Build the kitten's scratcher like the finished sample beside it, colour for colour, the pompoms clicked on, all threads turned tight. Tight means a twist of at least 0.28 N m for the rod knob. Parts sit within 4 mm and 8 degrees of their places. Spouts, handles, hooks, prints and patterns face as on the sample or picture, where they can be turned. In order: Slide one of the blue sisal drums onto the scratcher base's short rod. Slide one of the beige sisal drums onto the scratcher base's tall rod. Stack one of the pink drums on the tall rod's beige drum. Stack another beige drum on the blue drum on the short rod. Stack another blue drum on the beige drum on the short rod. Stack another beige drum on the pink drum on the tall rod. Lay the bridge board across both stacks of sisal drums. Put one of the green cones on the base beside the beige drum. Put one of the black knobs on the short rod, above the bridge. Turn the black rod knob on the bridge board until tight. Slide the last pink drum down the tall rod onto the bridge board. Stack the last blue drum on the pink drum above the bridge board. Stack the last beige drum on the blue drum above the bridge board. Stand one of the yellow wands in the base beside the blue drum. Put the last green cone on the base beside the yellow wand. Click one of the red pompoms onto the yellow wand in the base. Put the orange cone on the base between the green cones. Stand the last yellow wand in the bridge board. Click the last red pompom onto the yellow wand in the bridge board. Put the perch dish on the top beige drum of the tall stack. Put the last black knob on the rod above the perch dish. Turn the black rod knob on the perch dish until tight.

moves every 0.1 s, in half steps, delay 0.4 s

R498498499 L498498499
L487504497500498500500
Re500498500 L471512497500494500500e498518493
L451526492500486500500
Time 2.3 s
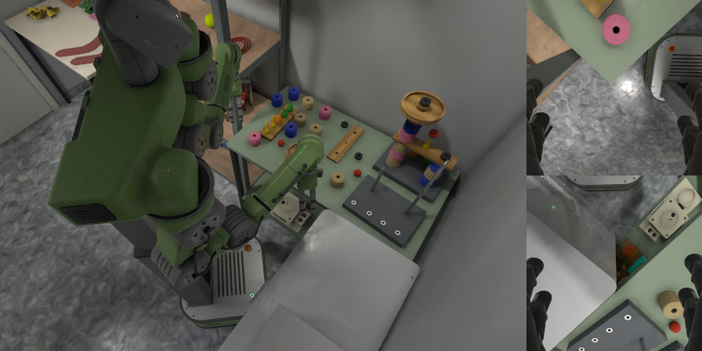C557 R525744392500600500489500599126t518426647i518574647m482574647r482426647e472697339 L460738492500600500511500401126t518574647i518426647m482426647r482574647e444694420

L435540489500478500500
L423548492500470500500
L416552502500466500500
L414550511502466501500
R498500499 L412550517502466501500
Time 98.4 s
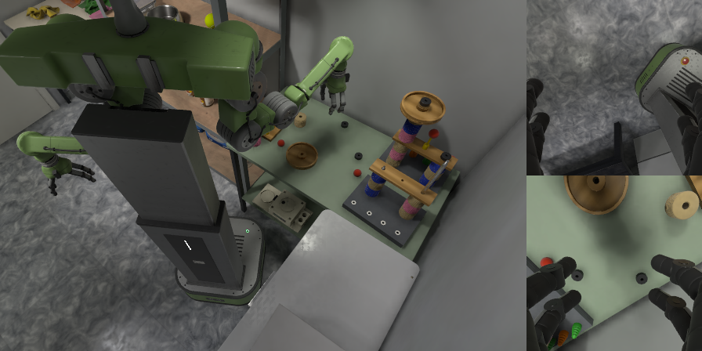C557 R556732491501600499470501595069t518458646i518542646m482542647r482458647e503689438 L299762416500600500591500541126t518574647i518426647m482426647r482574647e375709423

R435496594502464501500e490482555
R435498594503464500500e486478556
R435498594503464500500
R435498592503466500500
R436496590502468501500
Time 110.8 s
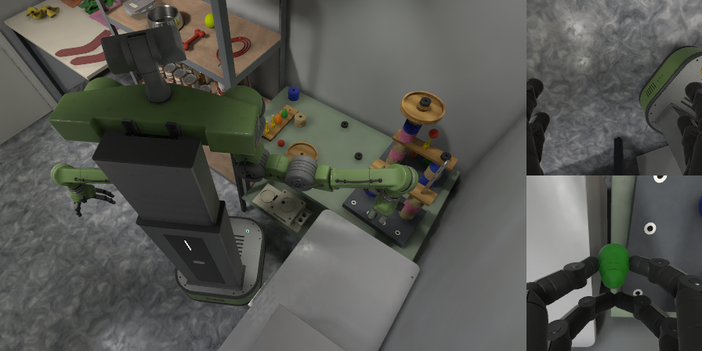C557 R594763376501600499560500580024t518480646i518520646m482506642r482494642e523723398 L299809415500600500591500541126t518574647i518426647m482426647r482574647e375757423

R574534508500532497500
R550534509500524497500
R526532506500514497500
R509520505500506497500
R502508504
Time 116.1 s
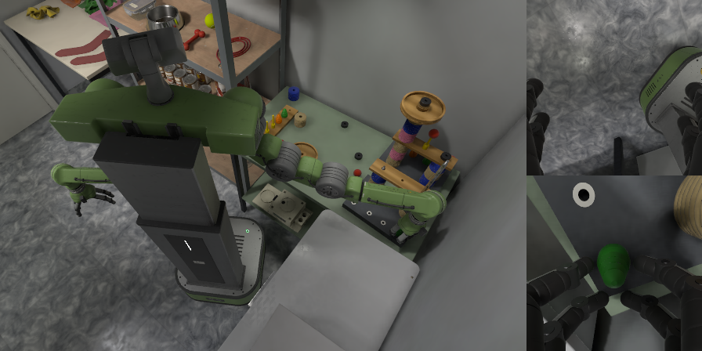C557 R621786369500600500590500545038t518473646i518527646m482516644r482484644e547723392 L299809415500600500591500541126t518574647i518426647m482426647r482574647e375756423

R491418498499500502500i500501500m500502500r500498500
R477402493497500500500
R460400492496502502500
R452398501497500500500
R453396518498498499500e468454512 Le500502500
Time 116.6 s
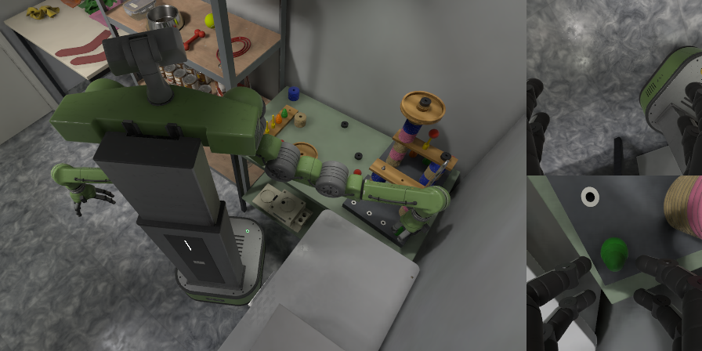C557 R620777369501600500590500545040t518472646i518528646m482527647r482473647e546721392 L299809415500600500591500541126t518574647i518426647m482426647r482574647e375756423

R455406543498492499500
R458418567500488500500
R464438588501486498500
R471452599501486498500
R476466608501486498500
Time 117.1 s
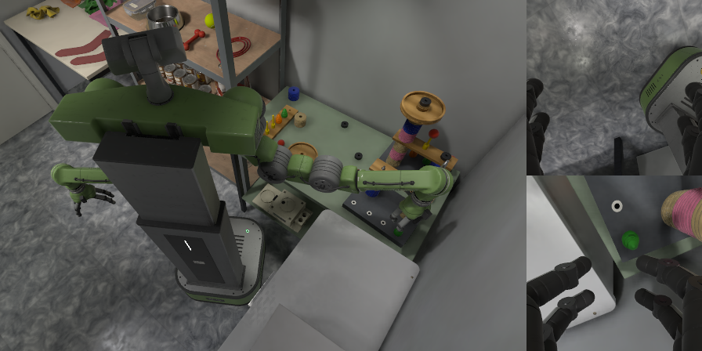C557 R611751370502600497589499545041t518472646i518528646m482528647r482472647e541715393 L299809415500600500591500541126t518574647i518426647m482426647r482574647e375756423

R480476612500486500500
R483488615500486500500
R485494616500486500500
R485502616498486499500
R483506615498488499500
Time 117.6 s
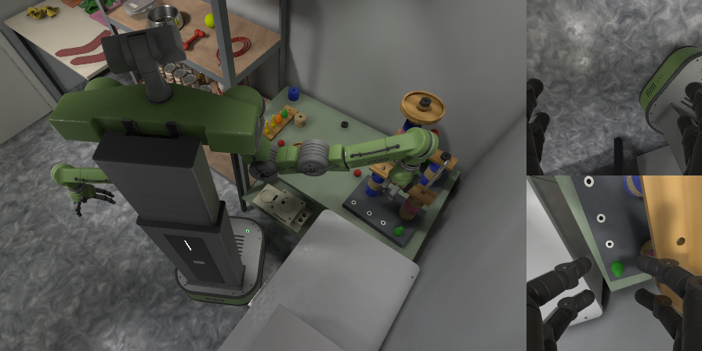C557 R603738393506600498583496555041t518472646i518528646m482528647r482472647e531707404 L299809415500600500591500541126t518574647i518426647m482426647r482574647e375756423

R483512612500488500500
R483516612499488502500e489504546 Le500502500
R483520612499490502500e494508547
R482524611499490502500e495510549
R481528608499490502500e497510547
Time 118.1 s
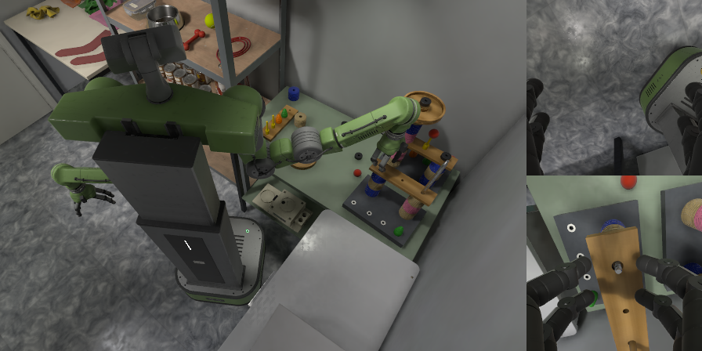C557 R600738423507600497576497565041t518472646i518528646m482528647r482472647e526708417 L299809415500600500591500541126t518574647i518426647m482426647r482574647e375756423

R481530608497492503500e498504548
R483534606e501506548
R484534605500500503500 Le500494500
R485540603e508514549
R488540603502502501500e510514550
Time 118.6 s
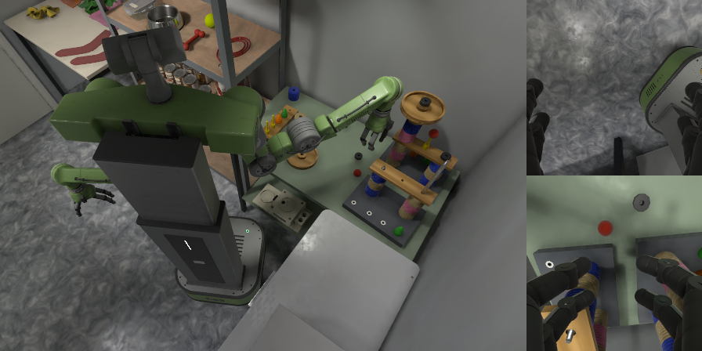C557 R595744451506600495570500571041t518472646i518528646m482528647r482472647e524710429 L299809415500600500591500541126t518574647i518426647m482426647r482574647e375757423

R491546603504502501500 Le500498500
R492548601
R496552597504500501500
R496558594504500501500
R498564588507498501500
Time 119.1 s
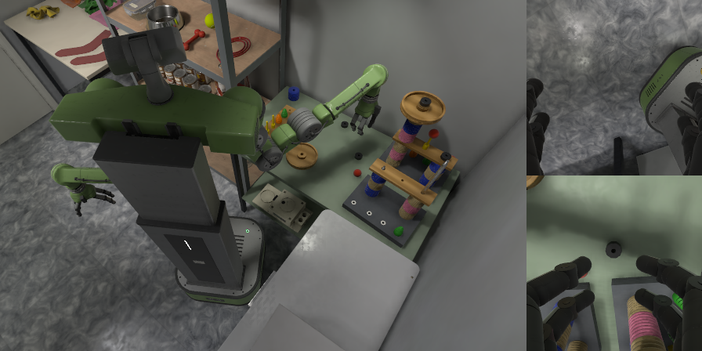C557 R592755479503600494570503571041t518472646i518528646m482528647r482472647e526712442 L299809416500600500591500541126t518574647i518426647m482426647r482574647e375756423

R498570582507498501500
R497574571507498501500
R496576557507498501500
R499568536
R501552517
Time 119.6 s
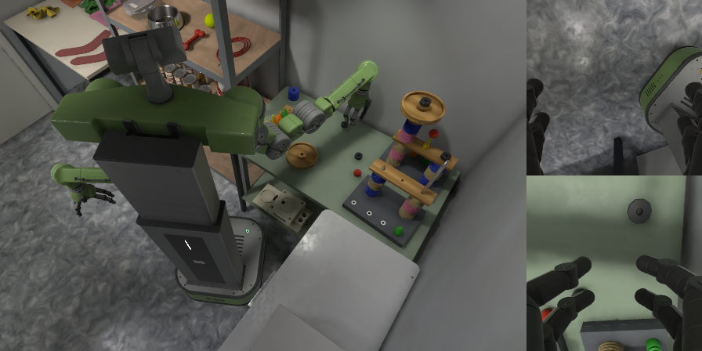C557 R590770504501600496570502572041t518472646i518528646m482528647r482472647e531717456 L299809416500600500591500541126t518574647i518426647m482426647r482574647e375756423

R502530504
hold
R500498497
hold
R497500497
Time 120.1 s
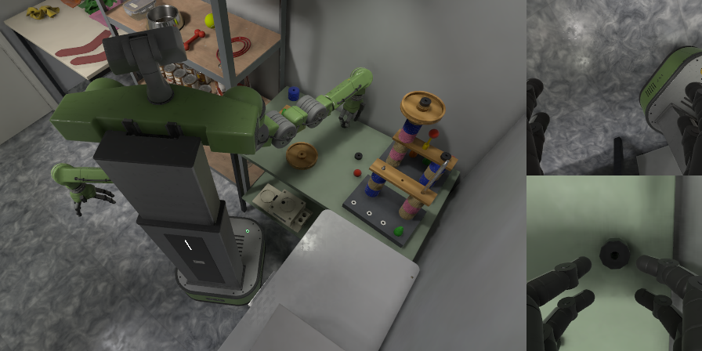C557 R590787515499600499569501572041t518472646i518528646m482528647r482472647e533718464 L299809416500600500591500541126t518574647i518426647m482426647r482574647e375756423

R498512499
R500526497
R500532497
R498530499
R498516499
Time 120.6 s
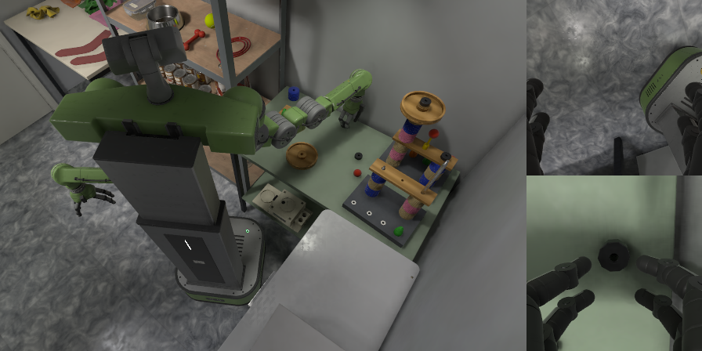C557 R590788515500600499569500572041t518472646i518528646m482528647r482472646e533719463 L299809416500600500591500541126t518574647i518426647m482426647r482574647e375756423

hold
R498498499
hold
R498498499t500502500i500498500m500497500r500503500
Rt500508500i500492500m500492500r500508500
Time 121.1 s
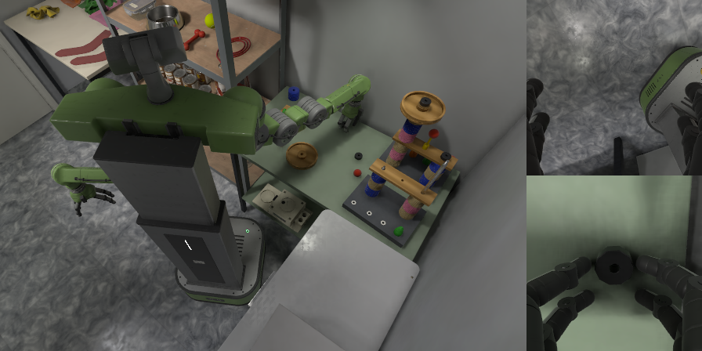C557 R590794515500600499569501572041t518472646i518528646m482528647r482472647e533719464 L299809416500600500591500541126t518574647i518426647m482426647r482574647e375756423

R498500499t500501500i500498500m500498500r500502500
Rt500506499i500490498m500490498r500510498
Rt500512496i500482494m500483494r500517494
Rt500517494i500477491m500477491r500523491
Ri500478492m500484494r500516494
Rt500517494i500476491m500491497r500509497
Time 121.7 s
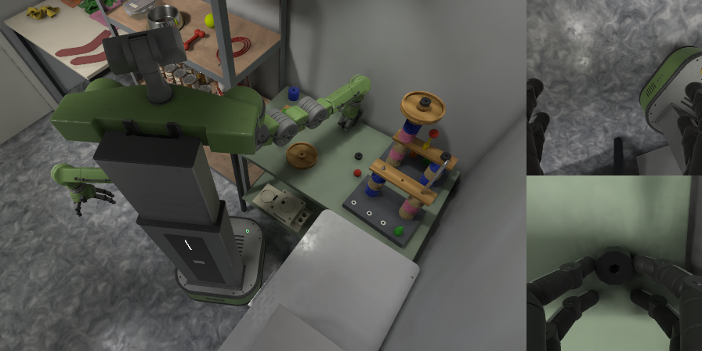C557 R590795515500600500569500572033t518475646i518525646m482524646r482476646e533719464 L299809416500600500591500541126t518574647i518426647m482426647r482574647e375756423

Rm500494498r500506498
R498496496
hold
hold
hold
R500474497
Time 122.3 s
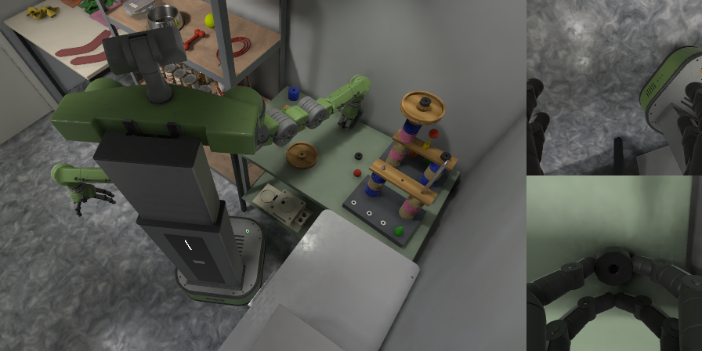C557 R590795515500600499569501572028t518478646i518522646m482506641r482494641e533719464 L299809416500600500591500541126t518574647i518426647m482426647r482574647e375756423

R501450493
R509430471
R517428443
R525434424
R528446418500500500500
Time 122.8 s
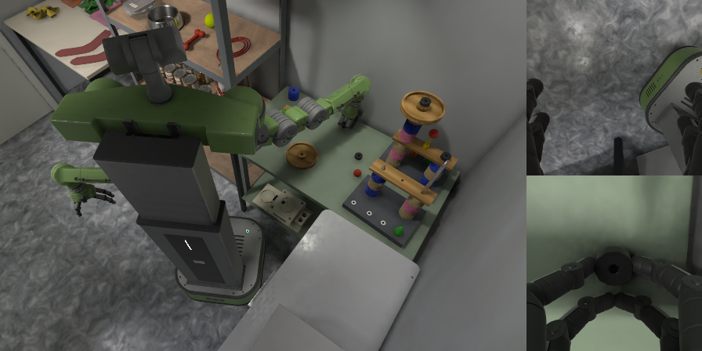C557 R590793514500600499569501572028t518478646i518522646m482506641r482494641e533720463 L299809416500600500591500541126t518574647i518426647m482426647r482574647e375756423

R524458431
R517468449
R508480472
hold
hold
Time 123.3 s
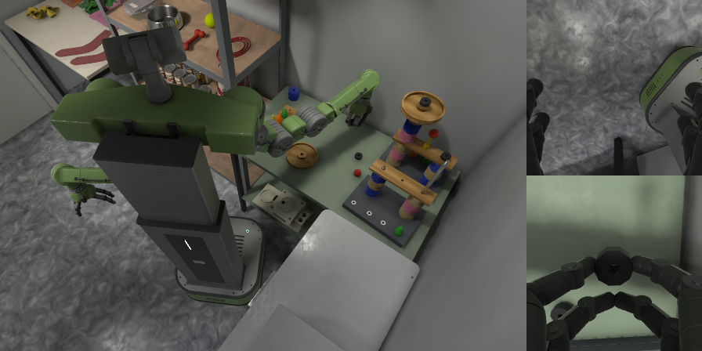C557 R595777501501600500569499572028t518478646i518522646m482506641r482494641e533722455 L299809415500600500591500541126t518574647i518426647m482426647r482574647e375756423

hold
R498494499 L498498499
R498484499e500480500 L498488499e500488500
R498472499e500466500 L498474499e500472500
R498458499e500456500 L498460499e500458500
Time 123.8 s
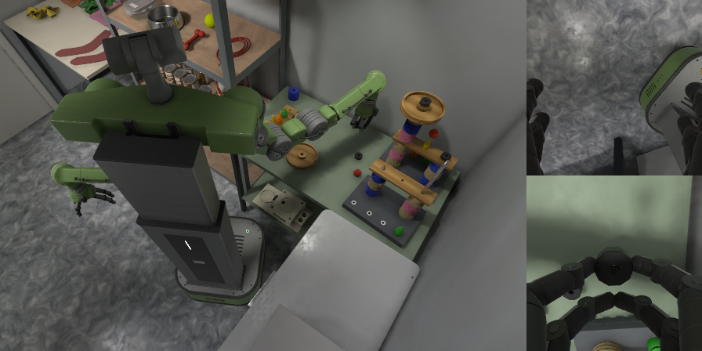C557 R597773495500600500569500572028t518478646i518522646m482506641r482494641e534721452 L299809416500600500591500541126t518574647i518426647m482426647r482574647e375756423

R497448497e500452500 L500452497e500452500
R498436499e502446501 L500440497e500448500
R498444499e502448501 L498446499e500450500
R498448499e502452501 L498452499e500452500
R497454497e500454500 L498456499e500454500
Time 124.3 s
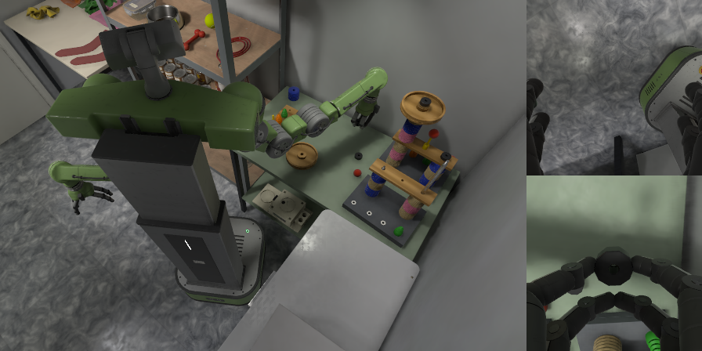C557 R597768495500600500569500572028t518478646i518522646m482506641r482494641e534715452 L299804416500600500591500541126t518574647i518426647m482426647r482574647e375751423

R498450499e500452500 L498452499e500452500
R498450499e500452500 L498454499e500452500
R498450499e500452500 L498454499e500452500
R497452497e500454500 L498456499e500454500
R497452497e500454500 L498454499e500454500
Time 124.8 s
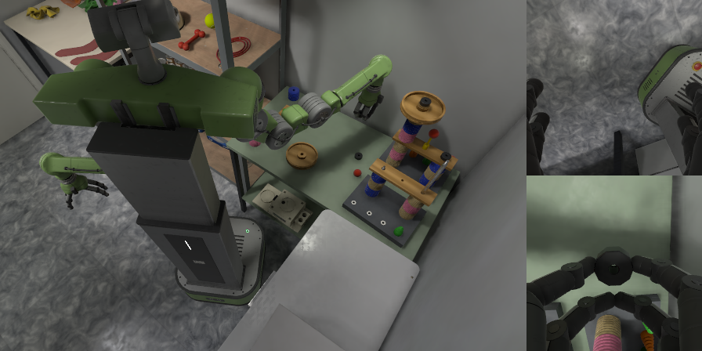C557 R597754495500600500569500572028t518478646i518522646m482506641r482494641e534702452 L300790416500600500591500541126t518574647i518426647m482426647r482574647e375738423

R498456499e500456500 L498458499e500456500
R498466499e500462500 L498468499e500460500
R498480499e500476500 L498484499e500474500
hold
hold
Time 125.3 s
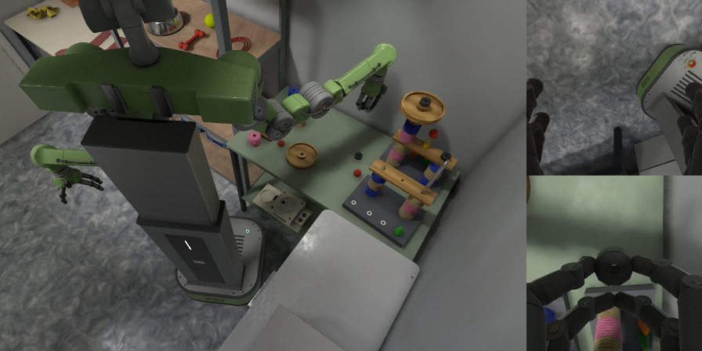C557 R597742495500600500569500572028t518478646i518522646m482506641r482494641e534690452 L300778416500600500591500541126t518574647i518426647m482426647r482574647e375726423

hold
hold
R498496493500498500500
R498494475500494500500
R498492451500488500500
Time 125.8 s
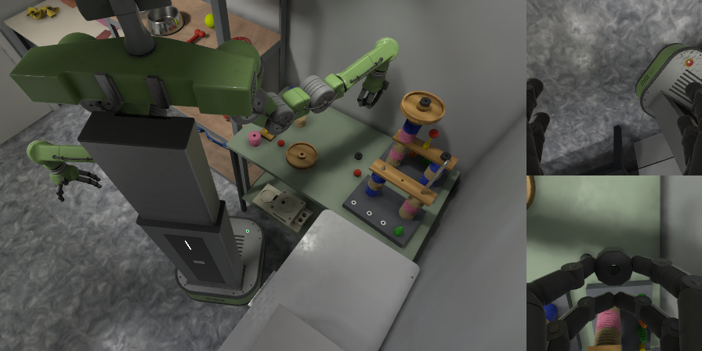C557 R598738495500600500569500572028t518478646i518522646m482506641r482494641e534685452 L300774416500600500591500541126t518574647i518426647m482426647r482574647e375720423

R488490421502480501500
R480488401500474500500
R477488388500472500500
R480486385499472502500
R491486384499470502500
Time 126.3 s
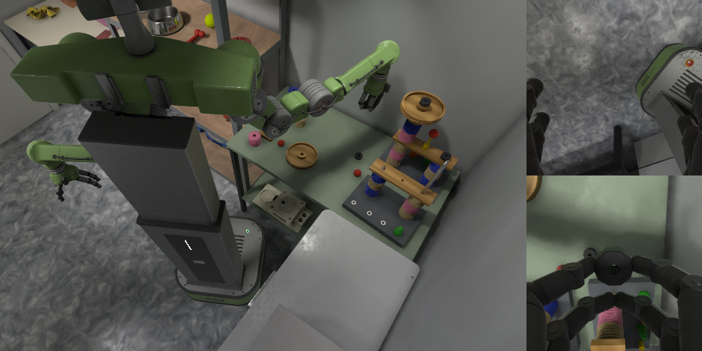C557 R597737488500600500564500576028t518478646i518522646m482506641r482494641e533687449 L300774416500600500591500541126t518574647i518426647m482426647r482574647e375720423

R505486383499470502500
R518490384499470502500
R525492385499470502500e506478453 Le500502500
R531494387499470502500e514476456
R535494388497470500500e521478460
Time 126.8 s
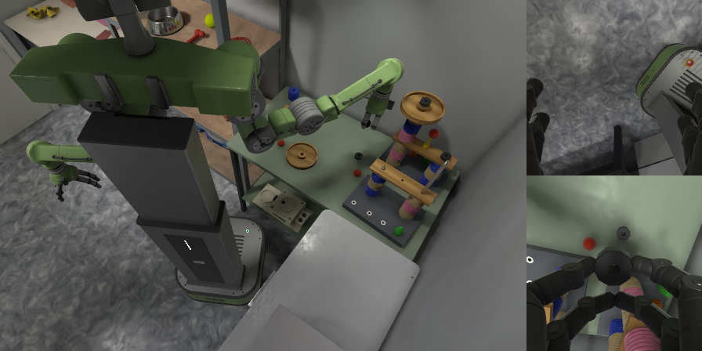C557 R594734460501600501543499590028t518478646i518522646m482506641r482494641e525691433 L299774415500600500591500541126t518574647i518426647m482426647r482574647e375720423

R536500394498472499500e524482460 Le500500500
R534508405498474499500
R525520434500480500500
R513528464500488500500
R503522487
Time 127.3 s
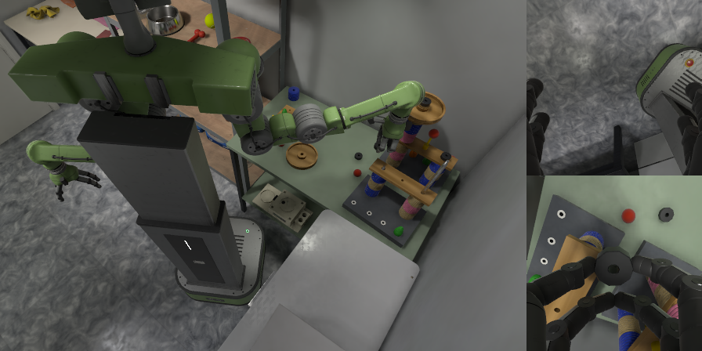C557 R601733432499600500518500598028t518478646i518522646m482506641r482494641e527687421 L299774415500600500591500541126t518574647i518426647m482426647r482574647e375720423

hold
hold
R496498502498500499500
R497498500
hold
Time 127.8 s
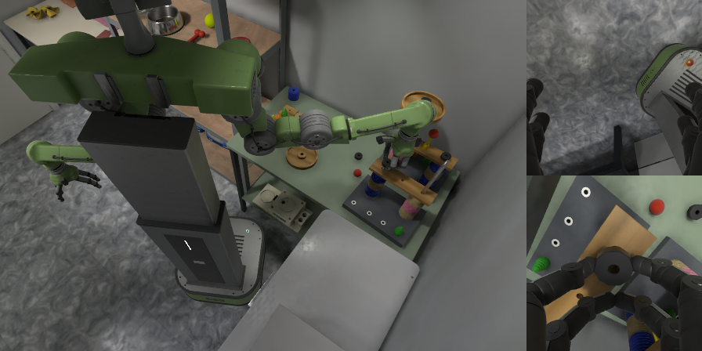C557 R606738419499600501506499600028t518478646i518522646m482506641r482494641e531687415 L300774415500600500591500541126t518574647i518426647m482426647r482574647e375721423

R497502500
R496510502
R496512502
R497512500
R498510499
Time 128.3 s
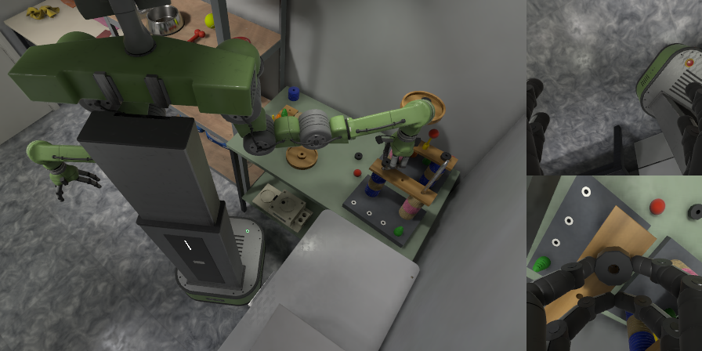C557 R606738420500600500506500600028t518478646i518522646m482506641r482494641e530687415 L299774415500600500591500541126t518574647i518426647m482426647r482574647e375721423

R498512499
R498510499
R497510500
hold
hold
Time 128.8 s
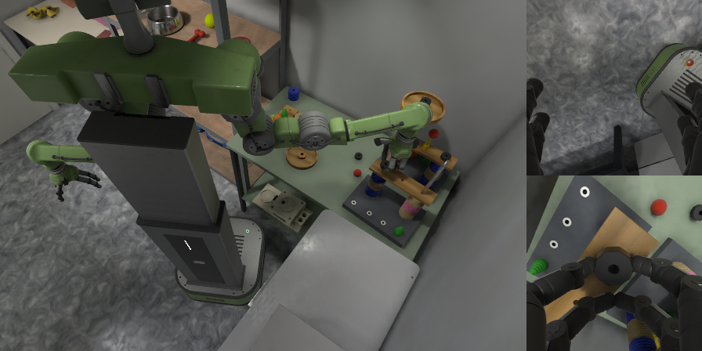C557 R606741420500600500506500600028t518478646i518522646m482506641r482494641e530689416 L300774415500600500591500541126t518574647i518426647m482426647r482574647e375721423

hold
R498502493500542500500t500520492i500471488m500489494r500511494
R496502486500584500500t500531485i500457476m500475484r500525484
R493500484500604500500t500536480i500451469m500470478r500530478
R492502485500606500500t500537480i500450468m500469478r500531478
R490502487500606500500i500449467
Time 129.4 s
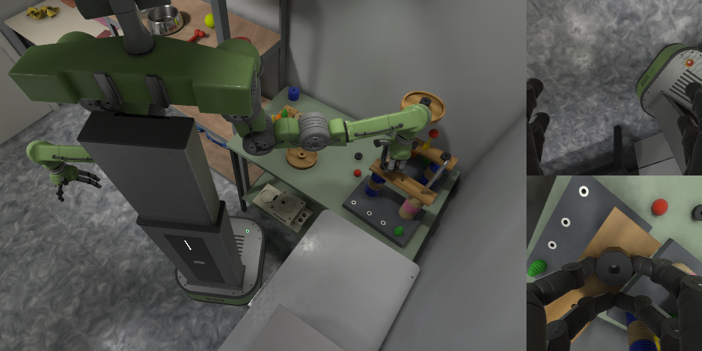C557 R606743420500600500506500600028t518478646i518522646m482506641r482494641e530690416 L299774415500600500591500541126t518574647i518426647m482426647r482574647e375721423

R486500488500606500500
R485500490498604499500
R484500494498606499500
R483500496500606500500e489518501
R484502497500600500500e492516501
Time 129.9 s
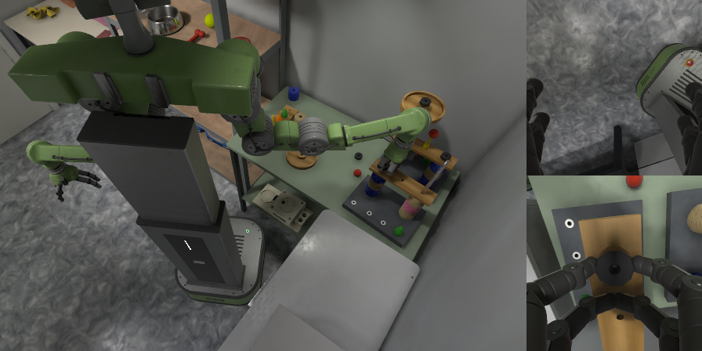C557 R604743417500600501578500563027t518479646i518522646m482505640r482495640e529695414 L299774415500600500591500541126t518574647i518426647m482426647r482574647e375721423

R489502498500564500500e496510502
hold
hold
R498500496499500502500 L498500499
hold
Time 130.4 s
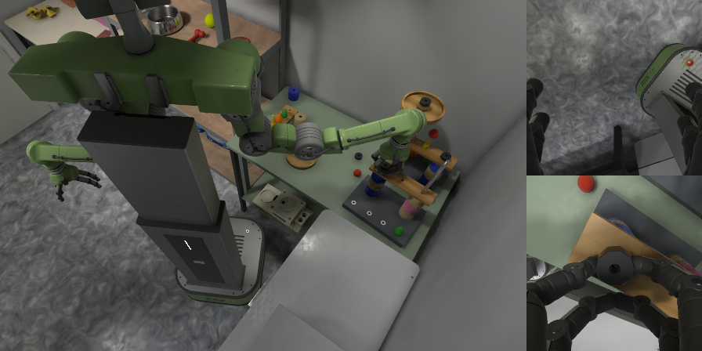C557 R601743416500600500597500476027t519479646i518522646m482505640r482495640e526700414 L299774416500600500591500541126t518574647i518426647m482426647r482574647e375721423

hold
R498498499500500500500
hold
hold
hold
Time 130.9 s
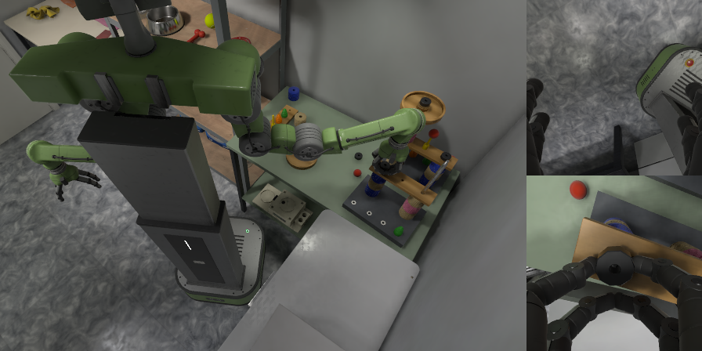C557 R600743416500600500594500465027t519480646i518522646m482505640r482495640e526701414 L299774416500600500591500541126t518574647i518426647m482426647r482574647e375721423

R498498499500500500500
hold
Rm500470478r500530478
Rm500471478r500529478
hold
Rm500472478r500528478
Rm500473478r500527478
Rm500474478r500526478
Rr500525479
Rt500521491i500468486m500487490r500513490
R498500496500502500500t500502500i500496500m500504501r500496501
R497502495500504500500t500499500i500501500m500507502r500493502
R495502496500506500500t500499500i500501500m500508502r500493502
R500502497500484500500t500499499i500501499m500505501
R507502495500438500500t500498500i500502500
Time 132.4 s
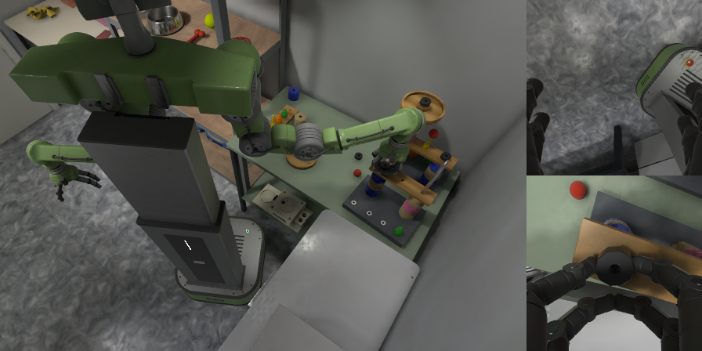C557 R600743416500600500594500465028t518479646i518523646m482505638r482495638e526701414 L299774415500600500591500541126t518574647i518426647m482426647r482574647e375721423

R514500496500398500500t500494500i500505500m500511503r500489503
R518498500500382500500t500494501i500506501m500514505r500486505
R519496506500378500500t500496500i500505500m500513505r500487505
R515498510500378500500t500500501i500501500m500508503r500492503
R512498513501376498500t500501500i500498500m500504502r500495502e506472505 Le500502500
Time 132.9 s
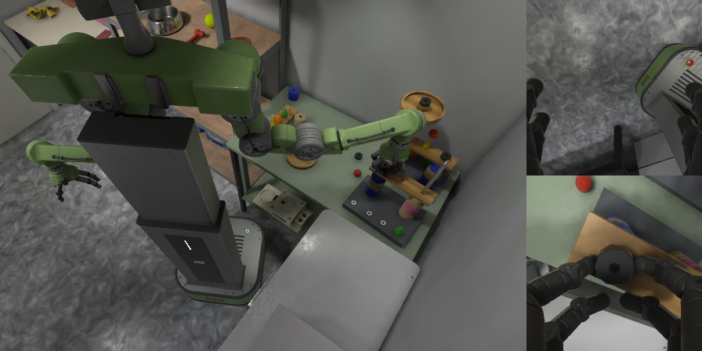C557 R601744415500600500599500489035t519475646i518526646m482513640r482487640e526700414 L299774415500600500591500541126t518574647i518426647m482426647r482574647e375721423

R510496513501376498500e505472507 Le500504500
R505498515500378500500e502474507 Le500504500
R501500517500380500500
R499498520501378498500
R494498519501378498500r500501500
